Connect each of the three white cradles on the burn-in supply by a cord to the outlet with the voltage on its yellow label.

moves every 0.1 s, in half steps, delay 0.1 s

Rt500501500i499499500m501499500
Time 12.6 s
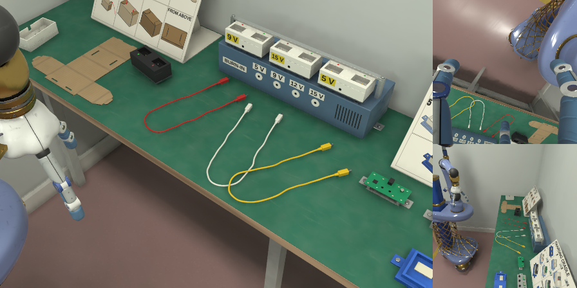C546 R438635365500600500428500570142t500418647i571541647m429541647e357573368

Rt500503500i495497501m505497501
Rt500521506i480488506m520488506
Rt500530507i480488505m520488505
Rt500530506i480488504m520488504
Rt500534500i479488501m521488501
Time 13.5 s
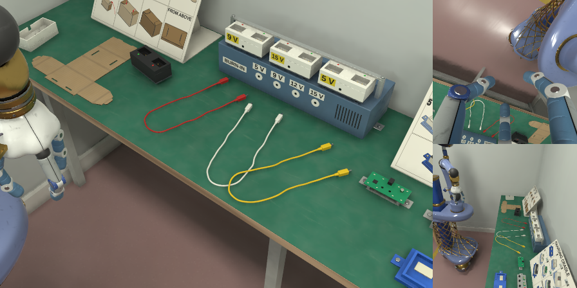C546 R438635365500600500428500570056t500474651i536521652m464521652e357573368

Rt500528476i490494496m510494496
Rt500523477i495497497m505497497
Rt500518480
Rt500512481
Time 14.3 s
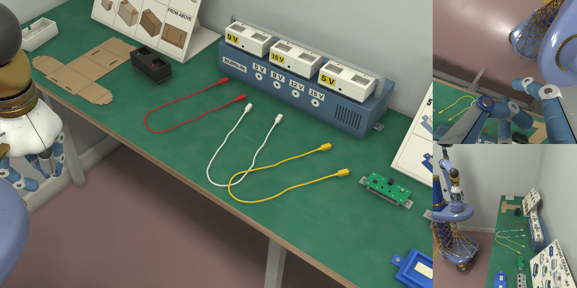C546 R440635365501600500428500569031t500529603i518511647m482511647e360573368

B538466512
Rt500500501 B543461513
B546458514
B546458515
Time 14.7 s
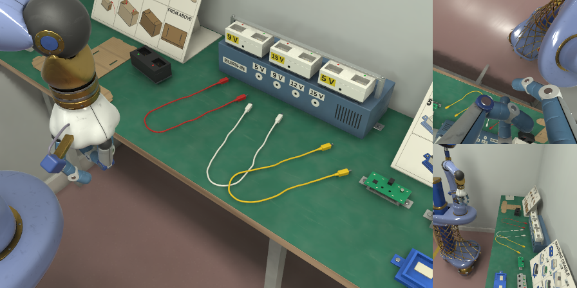C546 R458635369501600500426500567031t500528602i518511647m482511647e380573370

B543461514
B537466512
B529473509
B520481506
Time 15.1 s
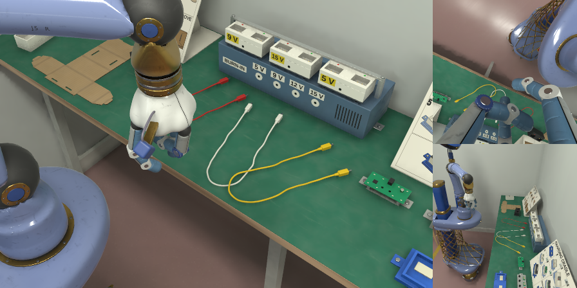C546 R486635375500600500423500564031t500528603i518511647m482511647e404573372

B510490503
hold
hold
hold
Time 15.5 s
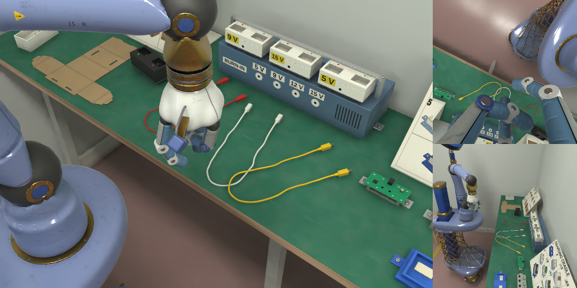C546 R493635377500600500422500563031t500528603i518511647m482511647e412573373

hold
hold
hold
hold
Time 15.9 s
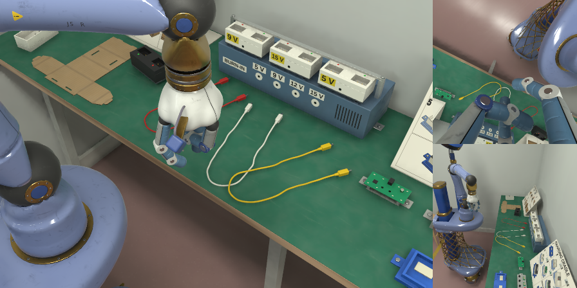C546 R493635377500600501422500563031t500528603i518511647m482511647e412573373

hold
R500506500e500506500
R500520500e500520500
R500536500e500536500
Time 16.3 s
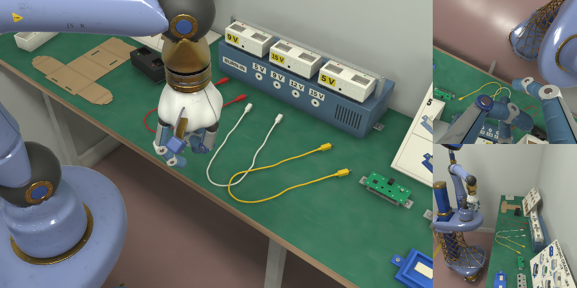C546 R493636377500600501422500563031t500528603i518511647m482511647e412574373

R500548500e500544500
R500554500e500544500
R500550500e500542500
R500540500e500542500
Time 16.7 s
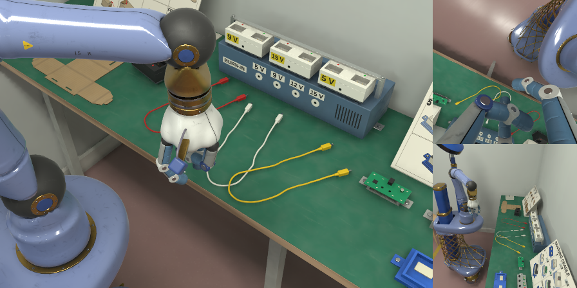C546 R493647377500600501422500563031t500528603i518511647m482511647e412582373

R500538500e500542500
R500542500e500542500
R500540500e500542500
R500528500e500542500
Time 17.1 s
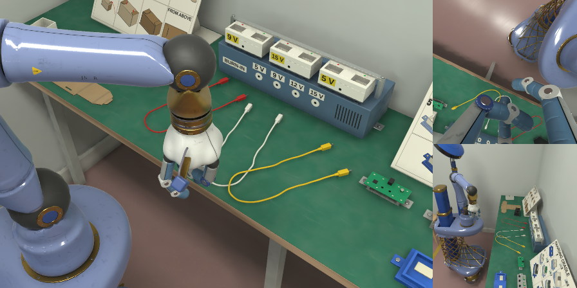C546 R493656377500600501422500563031t500528603i518511647m482511647e412591373

Re500526500
hold
hold
R500502500
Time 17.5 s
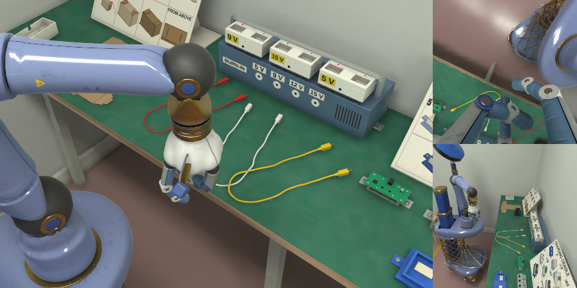C546 R493658377501600501422500563031t500528603i518511647m482511647e412597373

hold
hold
R502502506501502502500
R505504516501506502500
R509510532502512503500
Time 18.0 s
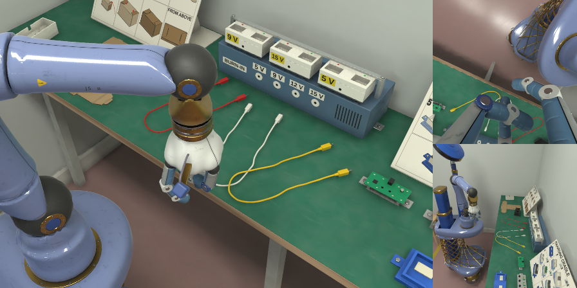C546 R493659378500600501423499564031t500528603i518511647m482511647e412596373

R513516551505518504500
R521520570509524506500
R525524584510530508500
R528528599513536509500
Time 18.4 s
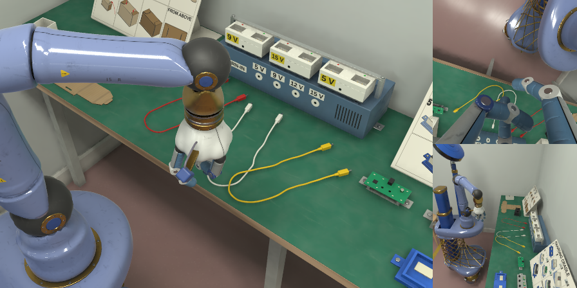C546 R496662390496600505434494574031t500528603i518511647m482511647e417596377

R529532608515540509500
R530534614517542508500
R531534615516542506500
R530534614517540504500
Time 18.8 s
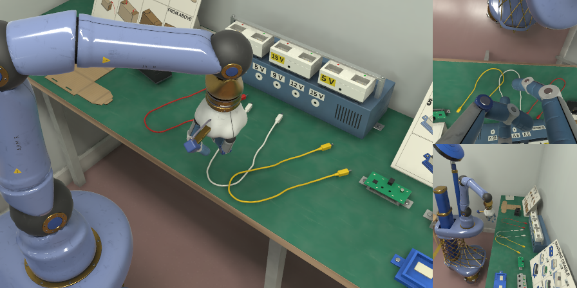C546 R502669414492598516458482589031t500528603i518511647m482511647e427595386

R530534614518540503500
R529534612518542503500
R530534614520542501500
R530534614521542499500
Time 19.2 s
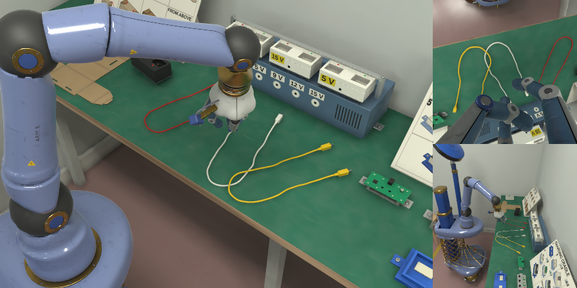C546 R508676438495596529487471595031t500528603i518511647m482511647e435597395

R530532614519542497500
R527532613518542495500
R527534613518542495500
R528540610517538494500
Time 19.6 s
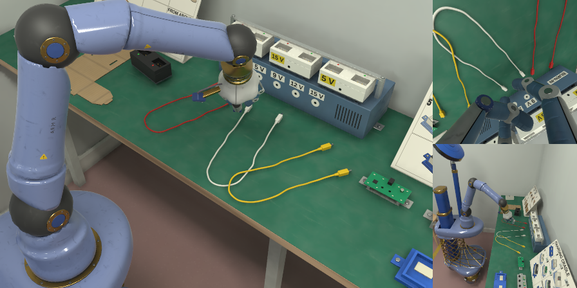C546 R514683463507591540515459590031t500528603i518511647m482511647e440600403

R527546606515532493500
R524548596513524494500
R522548586508518495500
R517546567507512496500
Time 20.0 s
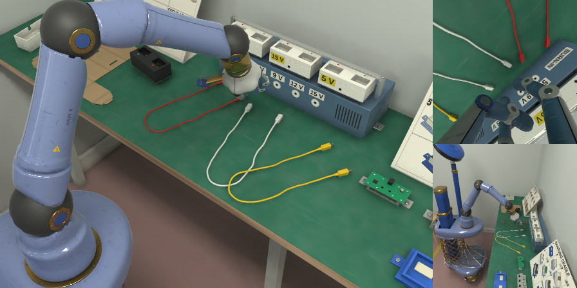C546 R518692482517587545531452582031t500528603i518511647m482511647e445604415

R513540551505506497500
R512528533
R506520520
R503508508
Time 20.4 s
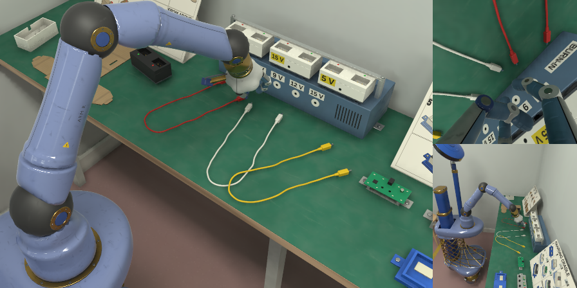C546 R521701495520586547535449578031t500528603i518511647m482511647e449610423

R501502502
hold
hold
R496506498500502500500
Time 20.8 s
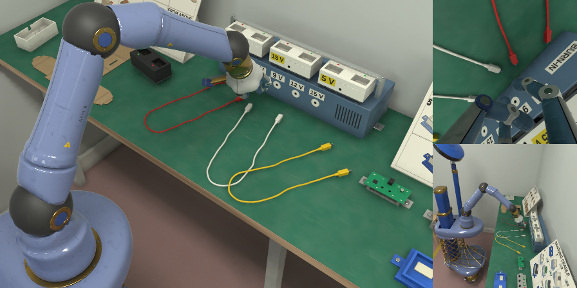C546 R522701495521586547535449578031t500528603i518511647m482511647e450611424

R493516497500506500500e491500508
R491530496499508498500
R487540494499508498500
R488544493500508500500
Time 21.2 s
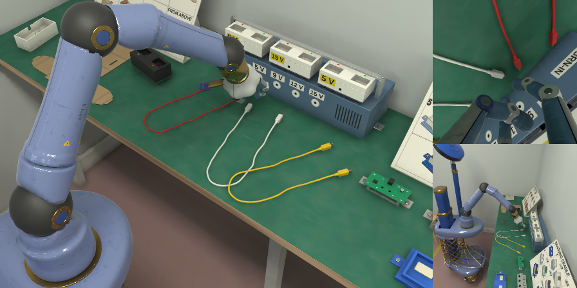C546 R520706495523586546538449577031t500528603i518511647m482511647e449611425

R492540495500506500500
R496530498
R497516499
hold
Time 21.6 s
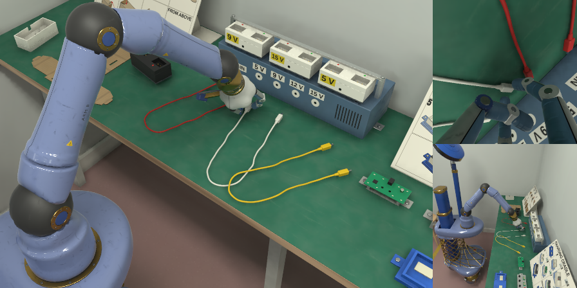C546 R519714494525586545541449575031t500528603i518511647m482511647e450612427

R500502500
hold
hold
R500502500501500502500
R502506499
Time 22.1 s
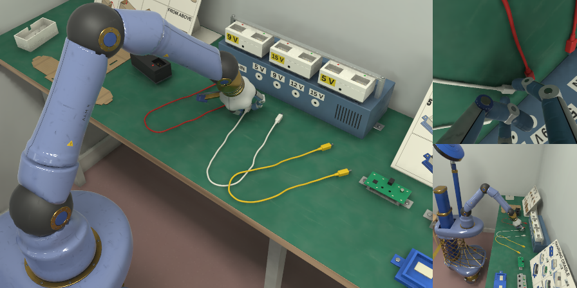C546 R519714494525586545541449575031t500528603i518511647m482511647e450613427

R502506499
hold
hold
R500500500
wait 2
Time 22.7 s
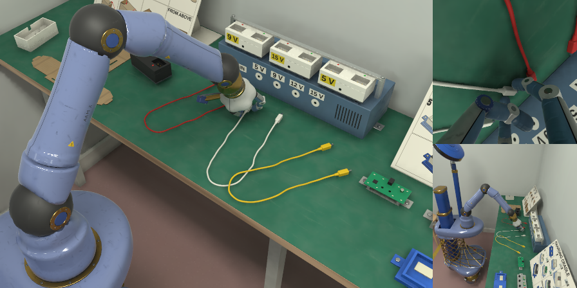C546 R519715494524586545541449575031t500528603i518511647m482511647e451613427

Ri492495500m508495500
Ri483490491m517490491
Ri483490490m517490490
Ri483491489m517491489
Ri482494489m518494489
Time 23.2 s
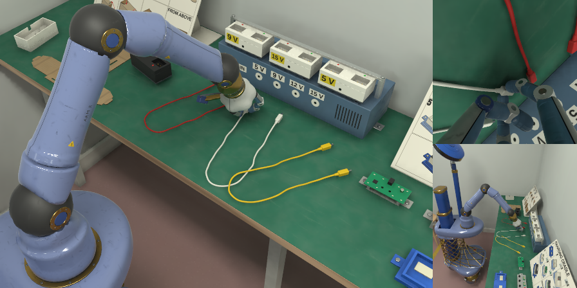C546 R519715494524586545541449575018t500528603i511502643m488502643e451613427

Ri480498488m520498488
Ri480500489
Rt500500499
Rt500500498m520499489
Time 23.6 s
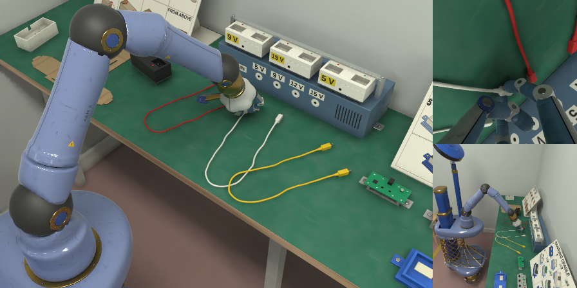C546 R519715494524586545541449575017t500528603i511501642m489501643e451613427

Ri480499489
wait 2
R500492500
R500482500
R502468496
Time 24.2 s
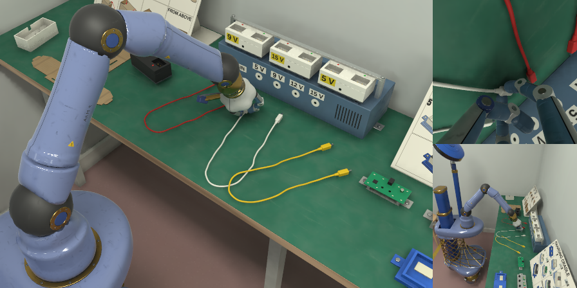C546 R519715494524586545541449575017t500528601i511502642m489501643e451613427

R507456493500502500500
R516446485502504499500
R529446474502506499500
R546450461503508498500
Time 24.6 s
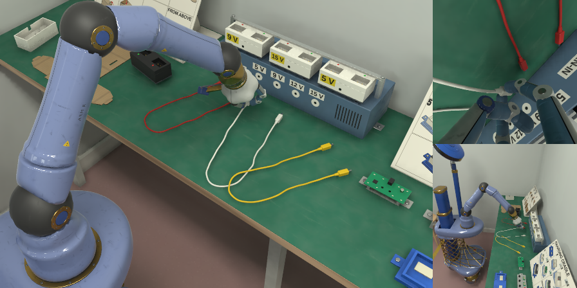C546 R520707493525586545542448575017t500528601i511502642m489501643e448610424

R560458450505510497500
R572474442505512497500
R577492439505512497500
R580508451505512497500e540518496
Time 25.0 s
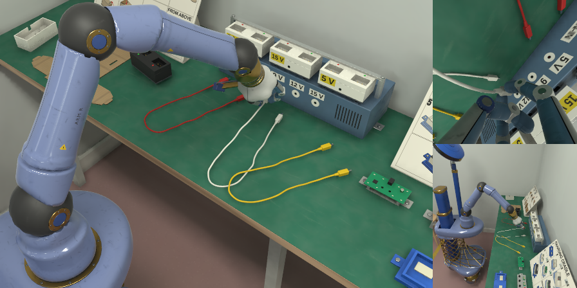C546 R533697482530584546546445570017t500528601i511502642m489501643e451608419

R577520468505510497500e543526508
R565526490505508497500
R553528504503506498500
R539526516
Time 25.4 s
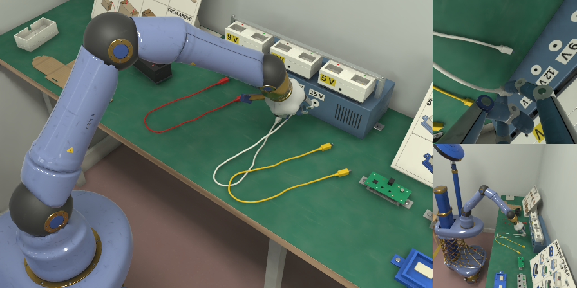C546 R549701475534581547550442564017t500528601i511502643m489501643e460614420

R528524522501502497500
R519516519
R510508512
hold
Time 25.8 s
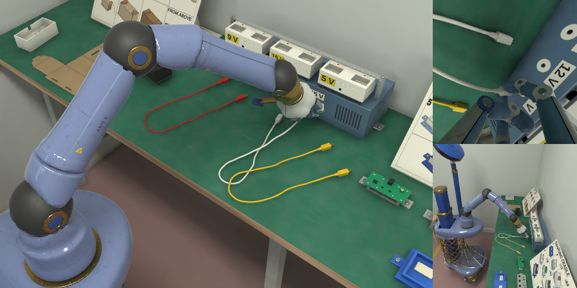C546 R556706479536581547551441563017t500528601i511502643m489501643e465620424

hold
R500498500
hold
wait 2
R502498503500498500500
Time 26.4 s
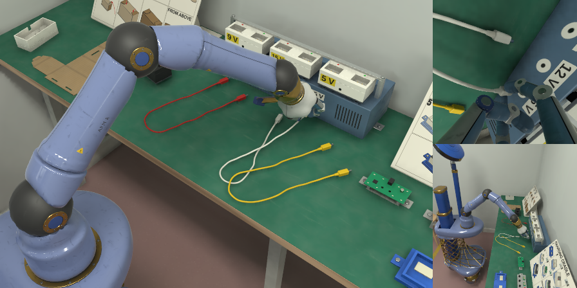C546 R556706480536581547551441563017t500528601i511502643m489501643e466620424

R505498508
R510498512500498500500
R511496514
R509498511502498499500
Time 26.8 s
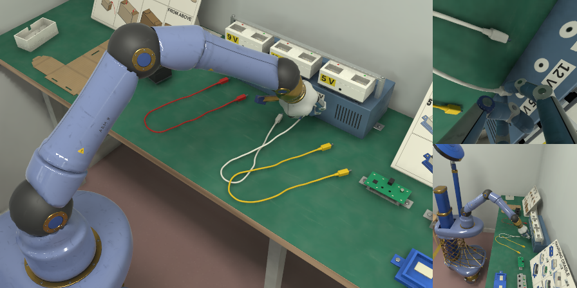C546 R557705482536581547550441563017t500528601i511502643m489501643e467621425

R507498507
hold
hold
hold
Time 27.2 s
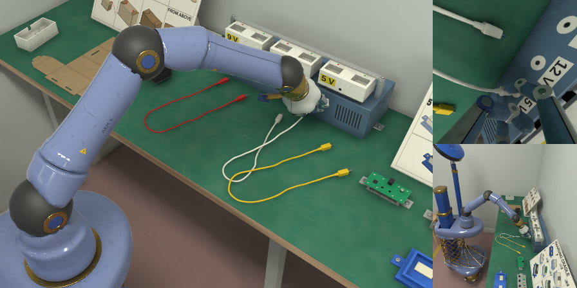C546 R559705483536580548549440563017t500528601i511502643m489501643e468623425

hold
R499498503498500501500
R500496504
R502498503
R504500502502500499500
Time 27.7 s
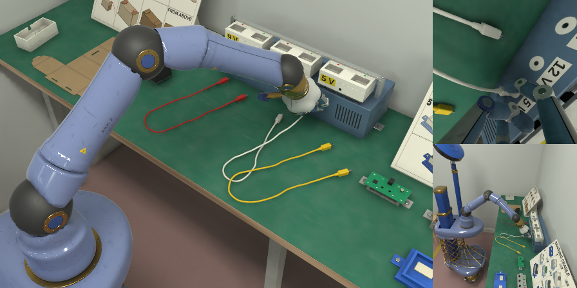C546 R559705484535581547549441564017t500528601i511502643m489501643e468623426

R503500505499502491500
R505500508496504483500
R505500511491504475500
R506502513488504470500
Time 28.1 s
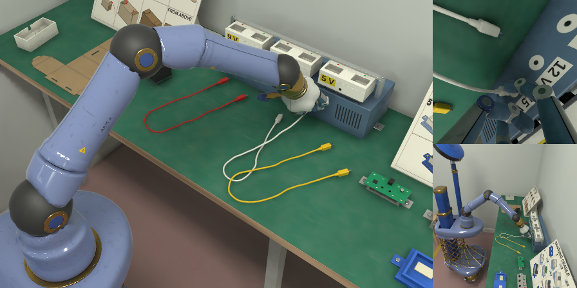C546 R560705485541579546547439564017t500528601i511501642m489501642e466622427

R506500513489502472500
R509502513493500478500
R511502510506500498500
R511502510518500517500
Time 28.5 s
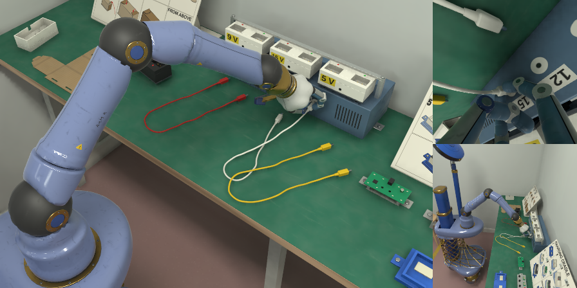C546 R561705486555573541536435567017t500528601i511497641m489498641e462621429

R512502507526500526500
R510502508527500528500
R510504505526500529500
R508502505526498529500
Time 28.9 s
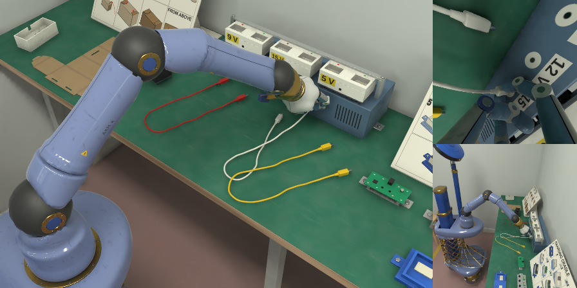C546 R561705487544574551547432557018t500528601i511496640m489497640e469622423

R508504505526498529500
R508504505523498525500
R505504508506500506500
R504502509488500484500e482496524
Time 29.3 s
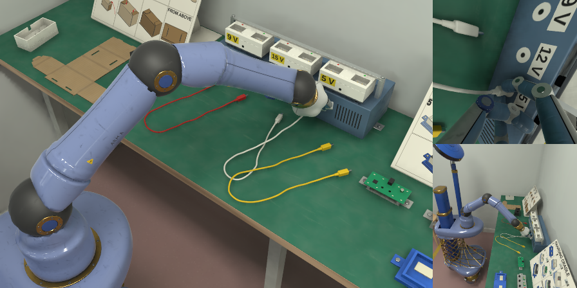C546 R562705487529572564560435546018t500528601i511496640m489497640e477626418

R503502512478500474500
R503502512478500474500
R504502509486500483500
R505504508493500493500
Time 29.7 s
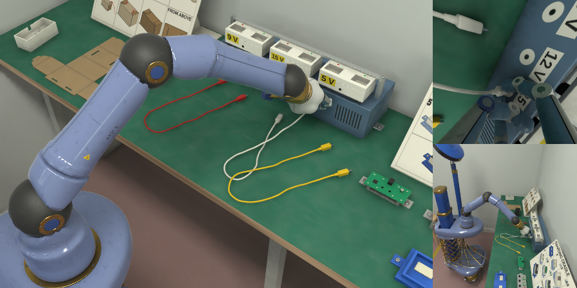C546 R562705487539574555550433554018t500528601i511496640m489496640e471624422

hold
hold
R502502503495500503500
R496502498490500506500
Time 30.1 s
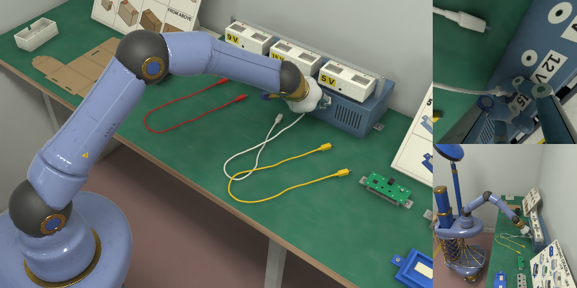C546 R562705487541574553548433556018t500528601i511496640m489496640e470623423

R494502494488500508500
R493500493490500506500
R494500494492500505500
R496498493
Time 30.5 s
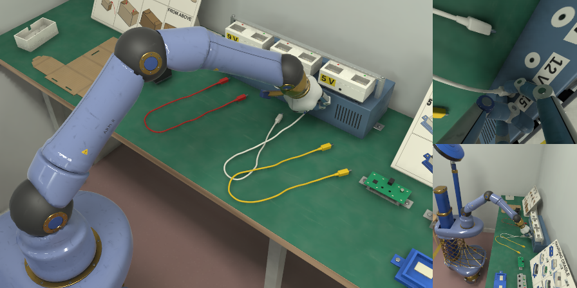C546 R561705486538579548551438560017t500528601i511501642m489500642e468624426

R497498495
hold
hold
Ri508505499m492505499
Rt500500501
